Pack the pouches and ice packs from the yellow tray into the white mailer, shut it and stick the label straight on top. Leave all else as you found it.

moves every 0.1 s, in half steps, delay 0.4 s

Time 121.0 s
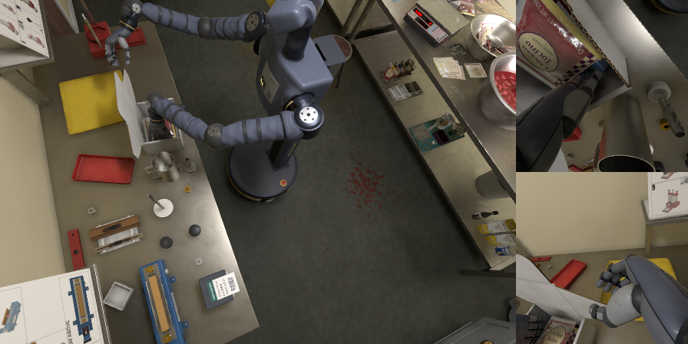C569 R387735449519564426403500475028t515525625i521568625m504568625r488569621l473571609e469740513 L431777371513545412528413459028t556396575i527357597m504349604r482355597l460377585e491717359

L500506506506500502500i500499499m500493492
L500506504506502500500m500493492
hold
Li500499499m501494493
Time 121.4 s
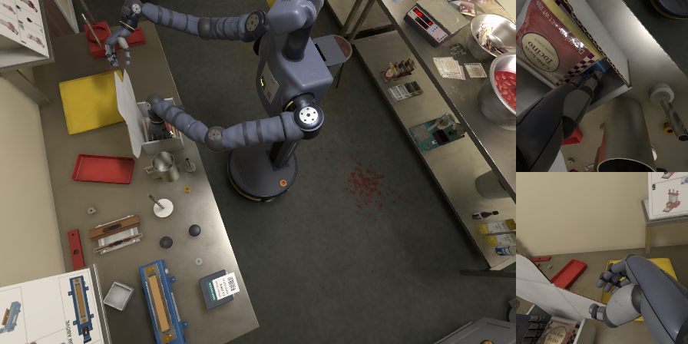C569 R387735449519564426403500475028t515525625i521568625m504568625r488569621l473571609e469740513 L430778371511550414529415455027t556396575i526358598m504350606r482355597l460377585e491718357

Lm501495494
L500504504
Lm502495494
hold
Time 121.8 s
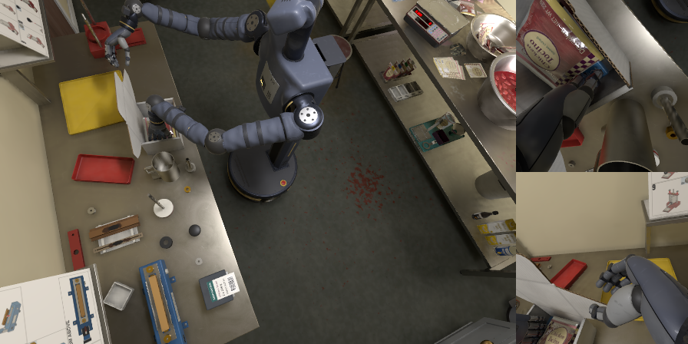C569 R387735449519564426403500475028t515525625i521568625m504568625r488569621l473571609e469740513 L430778371510552415529417452029t556396575i527357597m503348603r482355597l460377585e492718355

L500500502
L500494504
L504490502496500500500m502495494
L506488500490498500500
L510490496486496500500
L510494496486498502500m500502503
